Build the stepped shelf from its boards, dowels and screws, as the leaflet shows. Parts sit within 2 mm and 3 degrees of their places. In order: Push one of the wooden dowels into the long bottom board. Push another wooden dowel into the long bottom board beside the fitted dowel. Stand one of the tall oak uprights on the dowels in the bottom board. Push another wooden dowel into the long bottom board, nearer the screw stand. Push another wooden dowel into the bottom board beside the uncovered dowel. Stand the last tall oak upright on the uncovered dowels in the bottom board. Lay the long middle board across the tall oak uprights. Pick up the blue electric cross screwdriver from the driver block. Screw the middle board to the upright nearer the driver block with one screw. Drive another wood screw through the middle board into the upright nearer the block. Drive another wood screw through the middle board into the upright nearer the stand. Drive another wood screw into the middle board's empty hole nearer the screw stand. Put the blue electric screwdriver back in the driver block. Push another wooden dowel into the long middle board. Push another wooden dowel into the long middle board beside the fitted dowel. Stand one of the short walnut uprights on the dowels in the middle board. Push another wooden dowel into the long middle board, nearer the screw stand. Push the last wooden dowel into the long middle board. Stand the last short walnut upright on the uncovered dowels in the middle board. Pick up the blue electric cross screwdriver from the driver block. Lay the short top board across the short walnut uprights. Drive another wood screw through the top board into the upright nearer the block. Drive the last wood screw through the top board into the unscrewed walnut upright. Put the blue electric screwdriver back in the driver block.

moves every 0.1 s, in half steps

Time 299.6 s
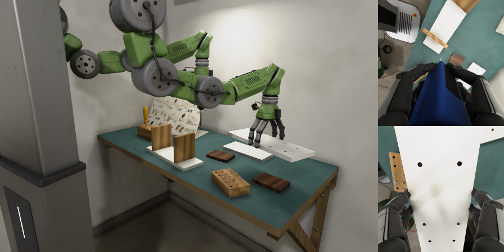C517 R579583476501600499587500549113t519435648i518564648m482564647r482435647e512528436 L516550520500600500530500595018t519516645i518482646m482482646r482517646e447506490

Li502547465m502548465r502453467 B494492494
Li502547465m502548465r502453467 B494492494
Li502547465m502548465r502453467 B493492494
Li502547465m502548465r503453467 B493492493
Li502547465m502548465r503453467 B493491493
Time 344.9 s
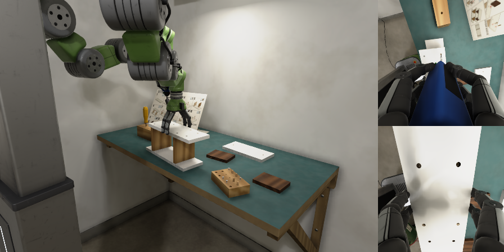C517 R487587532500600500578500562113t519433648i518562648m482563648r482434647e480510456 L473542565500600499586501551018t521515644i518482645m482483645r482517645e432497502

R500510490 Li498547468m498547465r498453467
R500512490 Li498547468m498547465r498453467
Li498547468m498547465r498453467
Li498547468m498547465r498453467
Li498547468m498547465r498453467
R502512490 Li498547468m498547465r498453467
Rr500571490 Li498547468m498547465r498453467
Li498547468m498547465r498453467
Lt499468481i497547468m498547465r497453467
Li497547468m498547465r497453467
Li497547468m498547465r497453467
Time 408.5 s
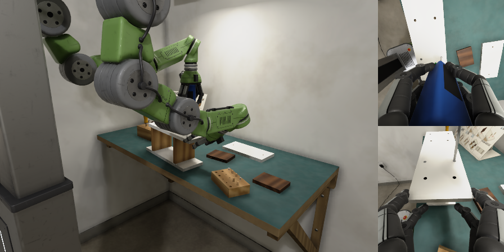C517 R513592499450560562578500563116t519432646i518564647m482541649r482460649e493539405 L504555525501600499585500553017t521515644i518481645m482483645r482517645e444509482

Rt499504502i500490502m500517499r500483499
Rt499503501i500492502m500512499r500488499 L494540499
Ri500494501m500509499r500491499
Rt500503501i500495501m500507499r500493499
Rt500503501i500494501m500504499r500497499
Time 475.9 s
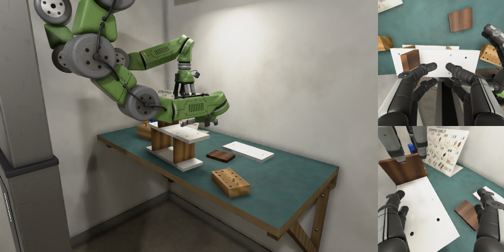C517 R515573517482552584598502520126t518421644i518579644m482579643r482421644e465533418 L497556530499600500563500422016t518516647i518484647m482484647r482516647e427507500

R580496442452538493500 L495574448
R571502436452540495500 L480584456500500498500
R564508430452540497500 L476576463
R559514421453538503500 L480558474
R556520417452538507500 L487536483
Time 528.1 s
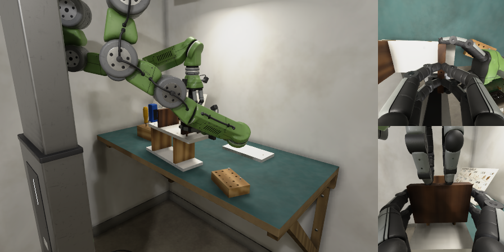C517 R507571507437500578578501563113t519433648i518562648m482563648r482434647e485528438 L505558508501600500563500422000t518507646i518494646m482495646r482507646e430515503

R496516501 L497524504m500503499
R496518501 L495530503t500495498i500506498m500506498r500495498
R496520501 L495534503t500494497i500508497m500507497r500493497
R496520501 L495538505i500509497m500508497
R496522501 L495540505t500493498r500493498
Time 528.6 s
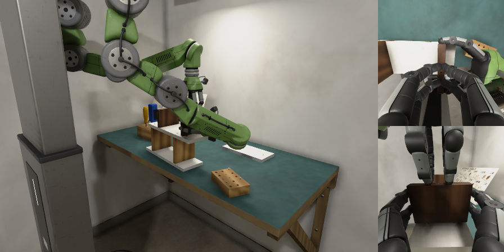C517 R507572507437500578578500563113t519433648i518562648m482563648r482434647e487529438 L505560508502600500563499422000t518507646i518494645m482495645r482507645e430516503

R495524503 L495544505
R495526503 L495548507
R495526503 L493552507t500493498i500509497
R495526503 L493554507m500508498r500493498
R497526504 L493556507t500492497i500510497r500492498
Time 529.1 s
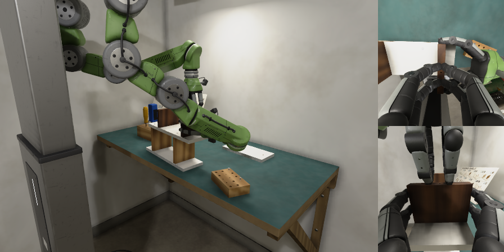C517 R507574507437499578578500563113t520433648i518563648m482563648r482434647e488529439 L505561508503600500563498422000t518506646i518494645m482495645r482507645e430517503

hold
L493554507
hold
hold
R495518503 L493544507
R496514501 L495534505
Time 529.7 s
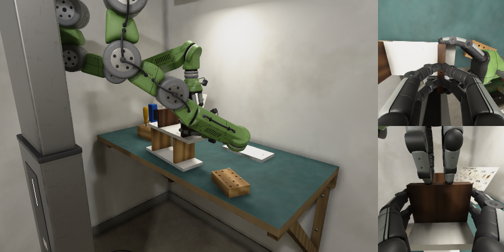C517 R507574507437500578578500563113t520433648i518562648m482562648r482434647e488529439 L505561508503600500563498422000t518507646i518495646m482496645r482507645e430517503

R496510501 L495520503
R496506501t499530504i500448497m500448497r500554498 L496508501t500492497i500509497
R496502499t500510502i500482502m500482502r500519503 L496500501t500496498i500504498m500503499r500496499
R496500499t501500500i500501500m500501500r500499500 L496492499t500503499i500495500m500495500r500503500
Rt500499500i500501500m500501500 L496488499t500509500i500490501m500489501r500508501
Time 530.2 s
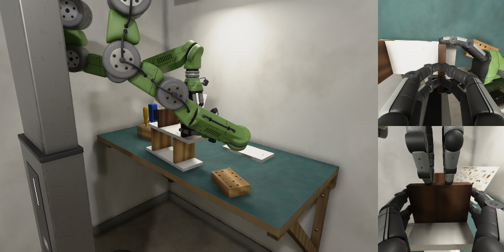C517 R507574507437500578578500563116t520431647i518563647m482563648r482432647e486529438 L505561508500600500563500422000t518507646i518494646m482494646r482508646e430516503

Rt500499500i500502500m500502500r500499500 L496488499i500490501r500508501
Rt500499501i500502501m500502501r500499501 L496488499
R496498499t500496500i500507500m500506500r500495500 L496486501i500497500
Rt499492497i500511498m500511498r500491498 L490480510500498500500t500506500i500494500m500494500r500506500
Ri500510497m500510497r500493498 L481476525500494500500t500511500i500489500m500489500r500511500
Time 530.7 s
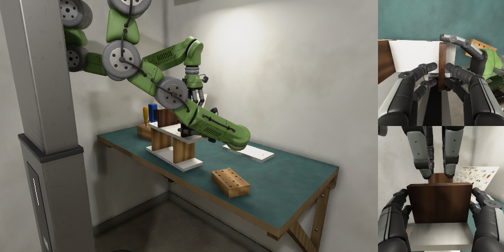C517 R507574507437500578578501563126t519426647i518572647m482571647r482426646e486529438 L505557509500600500563500423017t518517647i518484647m482484647r482516647e430514503

R499500496 L469478549500488500500t500515500i500484500m500484500r500516500
R504500489 L454482573500480500500t500513500i500485500m500485500r500515500
R514500480498500500500 L442488593500476500500
R521500475494500497500t500501501 L436492604500472502500
R529502473486498487500t500500499i500501499m500501499r500499499 L433494608500472502500
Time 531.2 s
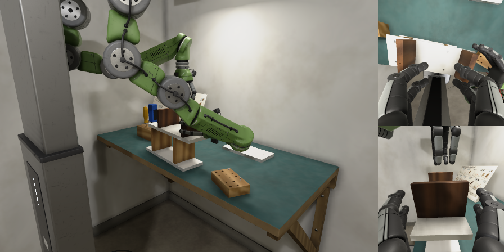C517 R510574503437502578578501563126t519422644i518578645m482578645r482422645e488528437 L493553528501600500576499435051t518533647i518466647m482466647r482534647e421513509

R537504474475498479500 L433496612502472500500
R542504479461498466500t500499499i500501499r500499499 L433498610502470500500
R545506486449496458500 L433498610502470502500
R547508490442496451500m500501500 L433502610502472502500
R548512495440498448500e489494504 L433510610500472500500e486492532
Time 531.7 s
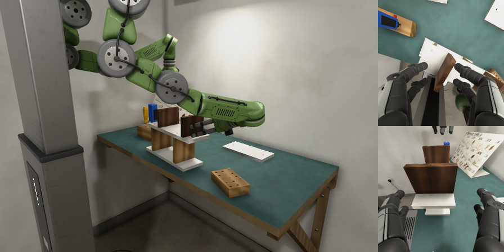C517 R522577498443548567576501565126t519421644i518578644m482579644r482421644e486524437 L476552557500600500590500457052t518534647i518466647m482466647r482534647e415512516

R548520495440498448500e485502516 L435518610500472500500
R546532494440496448500 L435520608502470500500
R544544494442496449500 L435522608502470500500
R546548494444498449500 L435520608502472500500
R542548493448498452500 L436522604502474500500
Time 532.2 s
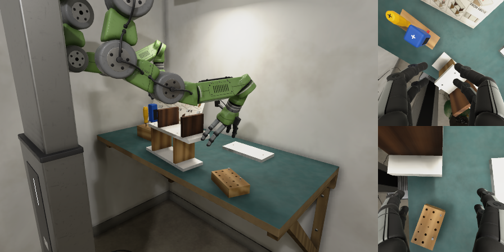C517 R535587496476593527575500566126t519421644i518579644m482579644r482421644e483526442 L459557586501600499598499483052t518534647i518466647m482466647r482534647e412513528

R536542494453498457500 L439522597502474500500
R525532495465498467500 L451524580502478500500
R513522494477498480500 L465524559502484500500
R505512495488500490500 L480520531504492501500
L492514511504496501500
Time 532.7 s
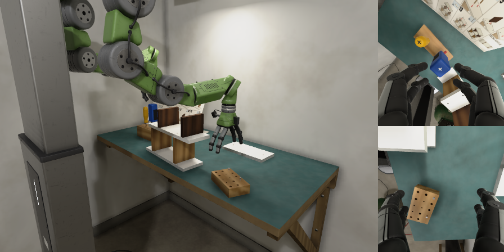C517 R542595495500600500574500568126t519421644i518579644m482579644r482421644e482528446 L448564605500600499600500499052t518534647i518466647m482466647r482534647e411514538

R499502496 L498506500
L500500498
hold
hold
hold
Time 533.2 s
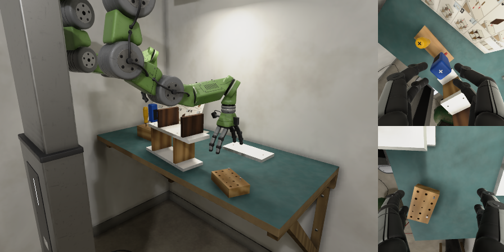C517 R542595494500600500574500567126t519421644i518579644m482579644r482421644e482529446 L448565605500600500600500500052t518534647i518466647m482466647r482534647e411515538

hold
R500500498 L499498496
R501500496 L501498494
hold
hold
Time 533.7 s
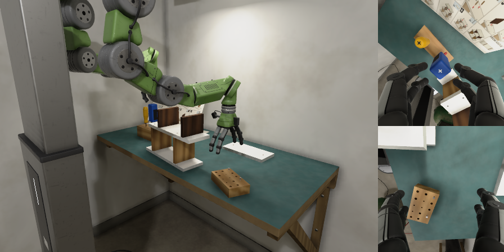C517 R542595494500600500574500567126t519421644i518579644m482579644r482421644e482529446 L448565605500600500600500500052t518534647i518466647m482466647r482534647e411515538

hold
L498504500
L498510500500502500500
L498524498498504500500
L498540498
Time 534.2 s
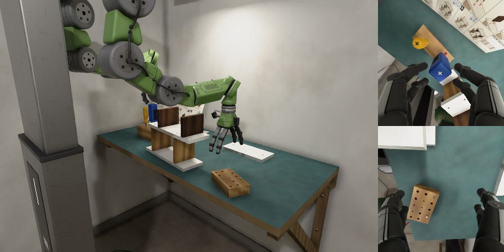C517 R543595494500600500574500567126t519421644i518579644m482579644r482421644e482529446 L448568605500600499600500498052t518534647i518466647m482466647r482534647e411516538

L498558498500502500500
L498572498
L498578498
L500574498
L500560498
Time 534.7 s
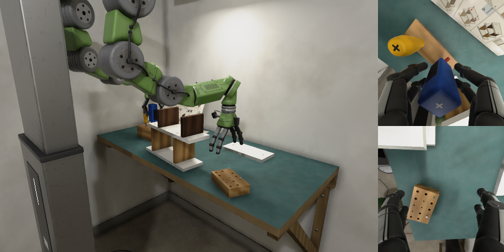C517 R543595494500600500574500567126t519421644i518579644m482579644r482421644e482529446 L448587605500600499600500498052t518534647i518466647m482466647r482534647e411523538

L498546498
L498528498
L498516498
hold
hold
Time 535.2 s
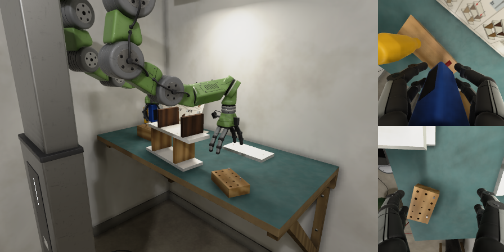C517 R542595494500600500574500567126t519421644i518579644m482579644r482421644e482529446 L448593605500600500600500498052t518534647i518466647m482466647r482534647e411525537

hold
Lt500495500i500506500m500505500r500495500
hold
Lt500495500m500505500r500495500
Lt500494500i500506500m500506500r500495500
Lt500494500i500506500m500506500r500494500
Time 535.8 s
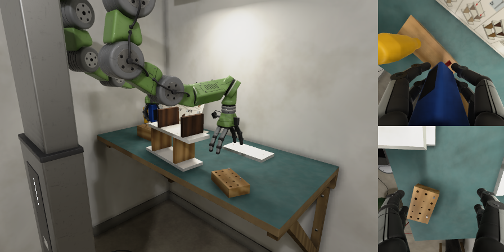C517 R543595494500600500574500567126t519421644i518579644m482579644r482421644e482529446 L448593605500600500600500498037t518526647i518473647m482472647r482528647e411525537

Lt500494500i500506500m500506500
Lt500494500i500506500m500506500r500495500
Lt500494500i500506500m500506500r500494500
Lt500494500i500506500m500506500
Lt500499500i500506500m500501500r500494500
Lt500492497i500511496m500512496r500489496
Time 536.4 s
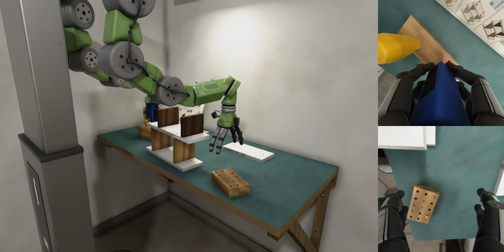C517 R542595494500600500574500567126t519421644i518579644m482579644r482421644e482529446 L448593605500600500600500498023t518519647i518481648m482478648r482522647e411525537

Lt500478489i500531484m500533484r500469485
Lt500465480i500546469m500548469r500454470
Lt500464477i500548464m500550464r500451465
Li500547465m500549465r500452466
Lt499466479m500548466
Lr500453467
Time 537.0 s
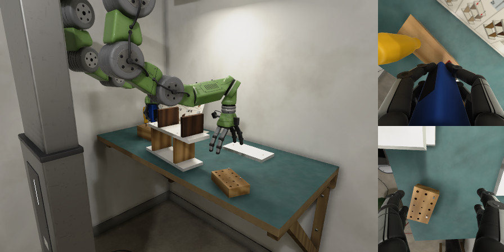C517 R542595494500600500574500567126t519421644i518579644m482579644r482421644e482529446 L448594605500600499600500498016t519515645i518483646m482481646r482519646e411525537

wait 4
L498494498
hold
hold
hold
L500488498
L500478498
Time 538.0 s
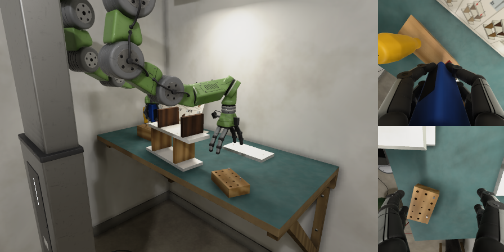C517 R543595494500600500574500567126t519421644i518579644m482579644r482421644e482529446 L448593605500600500600500498016t520515645i518483646m482481646r482519646e411525537

L500464498
L498454498
L498440500
L498434500
L500432498
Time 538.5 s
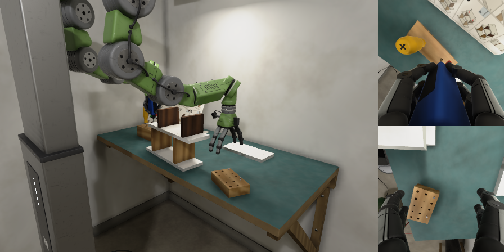C517 R542595494500600500574500567126t519421644i518579644m482579644r482421644e482529446 L448581605500600500600500498016t519515645i518483646m482481646r482519646e411521537

L500432498
L500422498
L498412498
L498396498
L498390498
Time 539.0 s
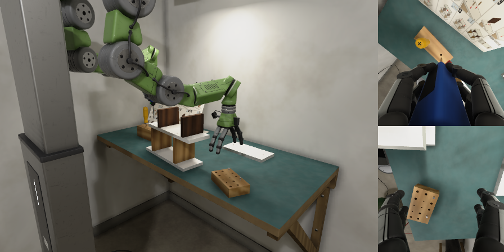C517 R543595494500600500574500567126t519421644i518579644m482579644r482421644e482529446 L448560605500600500600500498016t520515645i518483646m482481646r482519646e412513538

L498392498
L499406496t498467480i501547465m501548466r501453467
L498432498i501547465m501548466r501453467
L500456498i501547465m501548466r501453467
L498478498i501547465m501548466r501453467
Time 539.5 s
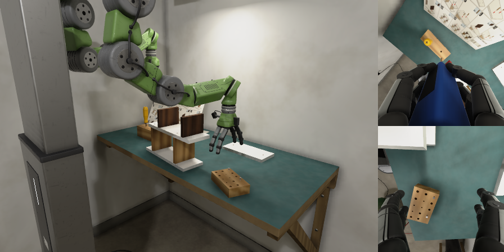C517 R542595494500600500574500567126t519421644i518579644m482579644r482421644e482529446 L448539605500600500600500498016t519515645i518483646m482481646r482519646e413500540

Li501547465m501548466r501453467
L498496498i501547465m501548466r501453467
Li501547465m501548466r501453467
Li501547465m501548466r501453467
Li501547465m501548466r501453467
L499498496i501547465m501548466r501453467
Li501547465m502548466r502453467
Li502547465m502548466r502453467
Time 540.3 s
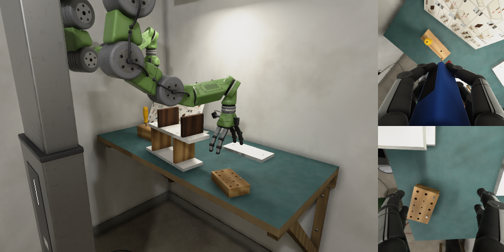C517 R542595494500600500574500567126t519421644i518579644m482579644r482421644e482529446 L448539605500600500600500498016t519515645i518483646m482481646r482519646e413499540

Li502547465m502548466r502453467
Li502547465m502548466r502453467
Li502547465m502548466r502453467
Li502547465m502548466r502453467 B501500500
Li502547465m502548466r502453467 B508498500
L498498498i502547465m502548466r502453467 B517494500
Li502547465m502548466r502453467 B527490500
Li502547465m502548466r502453467 B535488500
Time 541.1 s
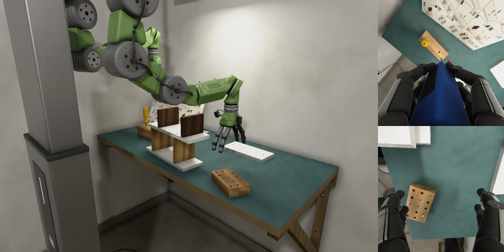C517 R547595497501600500574499567126t519421644i518579644m482579644r482421644e488529449 L452539608501600500600499498016t519515645i518483646m482481646r482519646e419499543

Li502547464m502548465r502453466 B543486500
Li502547464m502548465r502453466 B548484499
Li502547464m502548465r502453466 B551483499
Li502547465m502548466r502453467 B551483500
Li502547465m502548466r502453467 B551483500
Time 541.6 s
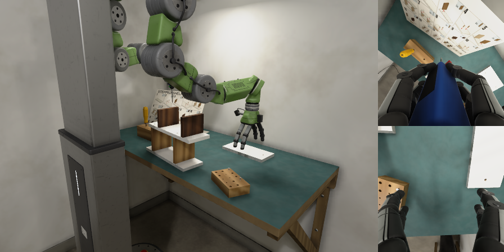C517 R573596509500600500574500567126t519421644i518579644m482579644r482421644e511529461 L478539620500600500600500498016t519515645i518483646m482481646r482519646e442499555

Li502547465m502548466r502453467 B550483500
Li502547464m502548465r502453466 B546485500
Li502547464m502548465r502453466 B541487500
Li502547464m502548465r502453466 B534489500
Li502547465m502548466r502453467 B526491500
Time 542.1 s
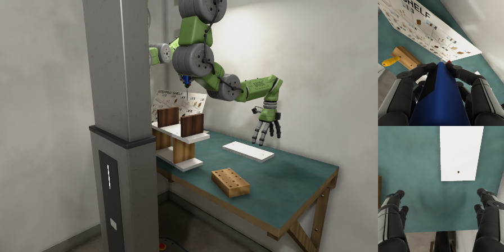C517 R595596519500600500574500567126t519421644i518579644m482579644r482421644e533529471 L500539631500600500600500498016t519515645i518483646m482481646r482519646e464499565

Li502547465m502548466r502453467 B516494500
Li502547464m502548465r502453466 B507498500
Li502547464m502548465r502453466
Li502547464m502548465r502453466
Li502547464m502548465r502453466
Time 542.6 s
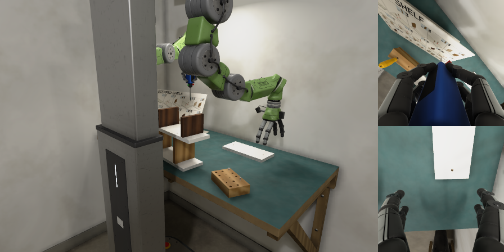C517 R598595521501600500574500567126t519421644i518579644m482579644r482421644e537529473 L503539632500600500600500498016t519515645i518483646m482481646r482519646e468499567

Li502547464m502548465r502453466
Li502547464m502548465r502453466
Li502547464m502548465r502453466
Li502547464m502548465r502453466
Li502547464m502548465r503453466
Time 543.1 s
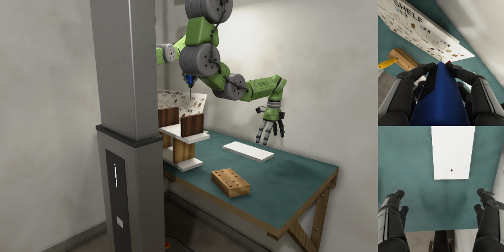C517 R598596521500600500574500567126t519421644i518579644m482579644r482421644e537529473 L504539633500600500600500498016t519515645i518483646m482481646r482519646e468499567

Li502547464m503548465r503453466
Li503547464m503548465r503453466
R497502504 Li503547464m503548465r503453466
R493508515 Li503547464m503548465r503453466
R486516534 Li503547464m503548465r503453466
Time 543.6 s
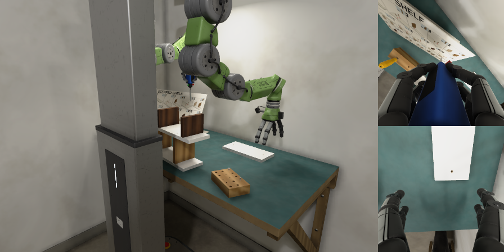C517 R597596523500600500574500567126t519421644i518579644m482579644r482421644e537529474 L503539632500600500600500498016t519515645i518483646m482481646r482519646e468499567

R475524558 Li503547464m503548465r503452466
R464534575 Li503547464m503548465r503452466
R460540586 Li503547464m503548465r503453466
R463542581 Li503547464m503548465r503453466
R470540564 Li503547464m503548465r503452466
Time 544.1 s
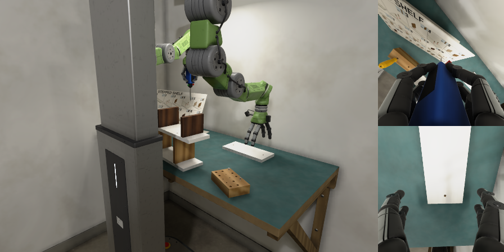C517 R589606542500600499574500567126t519421644i518579644m482579644r482421644e540528485 L503539632500600500600500498016t519515645i518483646m482481646r482519646e468499567

R480532541 Li503547464m503548465r503452466
R490522519 Li503548464m503548465r503452466
R495512505 Li503548464m503548465r503452466
Li503548464m503548465r503452466
R499500496502500500500 Li503548464m503548465r503452466
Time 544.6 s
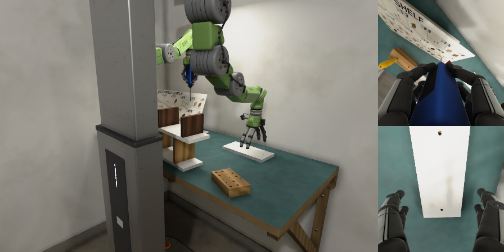C517 R586611548500600500574500567126t519421644i518579644m482579644r482421644e540528489 L503539632500600500600500498016t519515645i518483646m482481646r482519646e468499567

Lt498467481i503548464m503548466r503452466
Li503548464m503548466r503452466
Li503548464m503548465r503452466
Li503547464m503548465r503452466
R503498496 Li503547464m503548465r503452466
Li503547464m503548465r503452466
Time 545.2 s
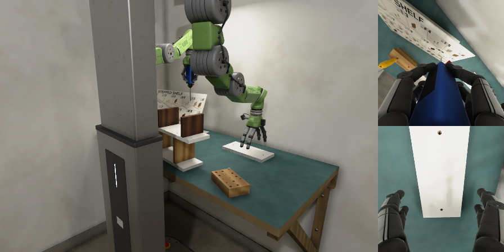C517 R587611548500600500574500567126t519421644i518579644m482579644r482421644e541528489 L503539632500600500600500498016t519516645i518483646m482481646r482519646e468499567

Li503547464m503548465r503452466
Li503547464m503548465r503452466
Li503548464m503548465r503452466
Li503548464m503548465r503452466
R498504498 Li503547464m503548466r503452466
R498510498 Li503547464m503548466r503452466
R500522498 Li503548464m503548466r503452466
R500530498 Li503548464m503548466r503452466
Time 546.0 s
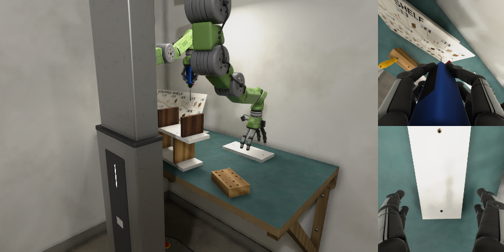C517 R587614548500600500574500567126t519421644i518579644m482579644r482421644e541529489 L503539632500600500600500498016t519516645i518483646m482481646r482519646e468499567

R498536498 Li503548464m503548466r503452466
R498536500 Li503548464m503548466r503452466
R498530498 Lt497467481i503548464m503548466r503452466
R498520498 Li503548464m504548466r504452466
R501514496 Li503547464m504548466r504452466
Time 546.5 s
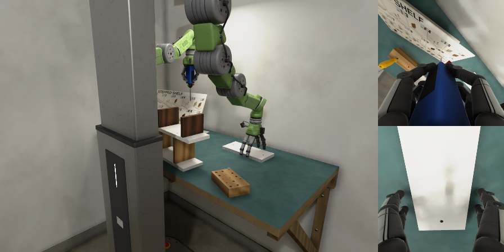C517 R587622548500600500574500567126t519421644i518579644m482579644r482421644e543530492 L503539632500600500600500498016t518516646i518483646m482481646r482519646e468499567

R500508498 Li503547464m504548465r504453466
Li503547464m504548465r504453466
R498498498 Li503547464m504548465r504453466
Rt500503502i500499501m500496502r500501501 Li503547464m504548465r504453466
Rt500509503i500494503m500490503r500507503 Li503547464m504548465r504453466
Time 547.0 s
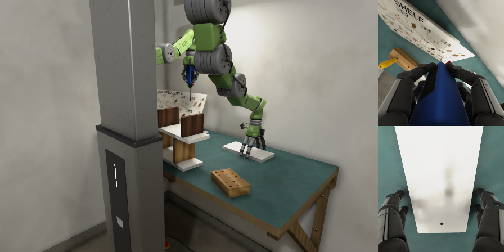C517 R587624548500600500574500567126t519422644i518579644m482579644r482421644e543530492 L503539632500600500600500498016t518516646i518483646m482481646r482519646e468499567

Rt500512503i500489503m500486503r500511503 Li503547464m504548466r504453466
Rt500510501i500489502m500489501r500512502 Li504547464m504548466r504453466
Rt500505500i500490501m500489500r500510501 Li504547464m504548466r504453466
Rt500500499i500489500m500502500r500511500 Li504547464m504548466r504453466
Rt500505503i500479504m500478504r500521504 Li504547464m504548466r504453466
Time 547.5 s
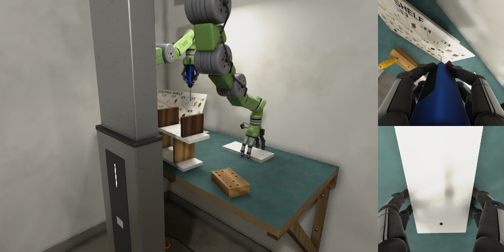C517 R587624548500600500574500567117t519432646i518566646m482566646r482433646e543530492 L503539632500600500600500498016t518516646i518483646m482481646r482519646e468499567

Rt500524506i500455502m500452501r500547502 Li504547464m504548466r504453466
Rt500541503i500432492m500430489r500568492 Li504547464m504548466r504453466
Rt500542502i500435491m500433489r500570491 Li504547464m504548466r504453466
Ri500436491 Li504547464m504548466r504453466
Li504547464m504548466r504453466
Li504547464m504548466r504453466
Rr500570491 Li504547464m504548466r504453466
R500494498 Li504547464m504548466r504453466
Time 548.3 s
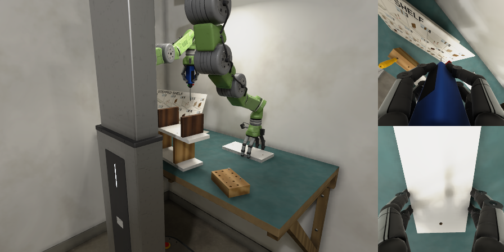C517 R587624548500600500574500567113t519433648i518563648m482563648r482434647e543530492 L503539632500600500600500498016t518516646i518483646m482481646r482519646e468499567

R500486498 Li504547464m504548466r504453466
R501472496 Li504547464m504548466r504452466
R503460492 Li504547464m504548466r504452466
R518456481 Li504547464m504548466r504453466
R531458463 Li504547464m504548466r504453466
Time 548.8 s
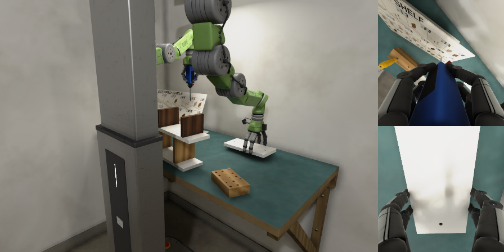C517 R589616546500600500574500567113t519433648i518563648m482563648r482434647e542529489 L503539632500600500600500498016t518516646i518483646m482481646r482519646e468499567

R551466442500502500500 Lt498467481i504547464m504548466r504453466
R571472426500504500500 Li504547464m504548466r504452466
R581480415 Li504547464m504548466r504452466
R586480410500504500500 Li504547464m504548466r504452466
R586482410 Li504547464m504548466r504452466
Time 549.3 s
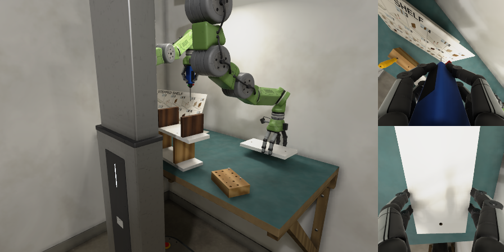C517 R609610526500600500576500565113t519433648i518563648m482563648r482434647e547528481 L504539632500600500600500498016t518516646i518483646m482481646r482519646e468499567

R586480410500504500500 Li504547464m504548466r504452466
R584482410 Li504547464m504548466r504452466
R583480412500504500500 Li504547464m504548466r504452466
R578482417 Li504547464m504548466r504452466
R568482427e550486483 Li504547464m504548466r504452466e504496503
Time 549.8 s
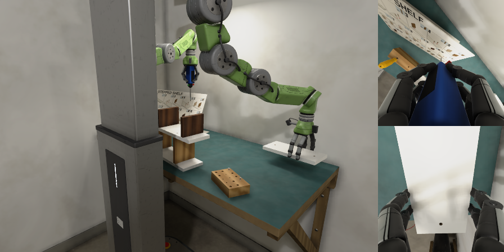C517 R631606503500600500578500563113t519433648i518563648m482563648r482434647e560524475 L504539632500600500600500498016t518516646i518483646m482481646r482519646e468499567

R549486446500502498500 Li504547464m504548466r504452466
R531488465 Li504547464m504548466r504452466
R513492482r500571490 Li504547464m504548466r504452466
Li504547464m504548466r504452466
Li504547464m504548466r504452466
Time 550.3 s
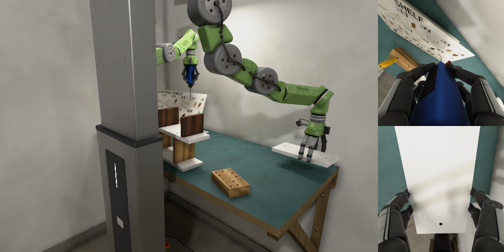C517 R637605497501600500578499563113t519433648i518563648m482563648r482434647e565523473 L504539632500600500600500498016t518516646i518483646m482481646r482519646e468499567

Li504547464m504548466r504452466
Li504547464m504548466r504452466
Li504548464m504548466r504452466
Li504548464m504548466r504452466
R496496499 Li504547464m504548466r504452466
Li504547464m504548466r504452466
Li504547464m504548466r504452466
Li504548464m504548466r504452466
Li504548464m504548466r504452466
